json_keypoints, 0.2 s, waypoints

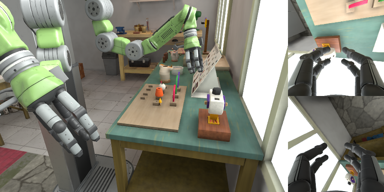R 410 -551 274, 57 -2 -82, -69 53 -49, 44, tips 19 -30 147, 18 30 146, -18 30 146, -18 -30 147. L 592 100 222, 24 -30 -92, 18 95 -26, 29, tips 18 23 147, 18 -22 146, -18 -22 146, -18 23 146. Base. Camera 611 -791 490, -27 87 -41, 96 28 -4
{"right": {"points": [341.4, -548.7, 372.7, 431.7, -567.7, 289.6, 387.4, -534.1, 258.3], "thumb": [18.7, -30.0, 147.0], "index": [18.4, 29.7, 146.5], "middle": [-18.4, 30.1, 146.5], "ring": [-18.4, -30.1, 146.8]}, "left": {"points": [563.9, 135.6, 333.2, 596.7, 123.0, 215.8, 587.7, 76.2, 228.8], "thumb": [18.2, 23.1, 146.6], "index": [18.4, -22.3, 146.3], "middle": [-18.4, -22.4, 146.2], "ring": [-18.4, 23.0, 146.4]}, "base": [0.0, 0.0, 0.000]}

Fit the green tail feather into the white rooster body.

{"right": {"points": [341.4, -548.6, 372.7, 431.9, -567.9, 289.8, 387.3, -534.0, 258.2], "thumb": [18.7, -30.3, 147.0], "index": [18.4, 30.1, 146.5], "middle": [-18.4, 29.7, 146.7], "ring": [-18.4, -30.5, 146.6]}, "left": {"points": [554.0, 146.2, 334.9, 582.5, 138.5, 215.9, 581.6, 90.5, 229.3], "thumb": [18.2, 22.5, 146.9], "index": [18.4, -22.7, 146.4], "middle": [-18.4, -22.8, 146.3], "ring": [-18.4, 22.6, 146.5]}, "base": [0.0, -0.1, 0.000]}
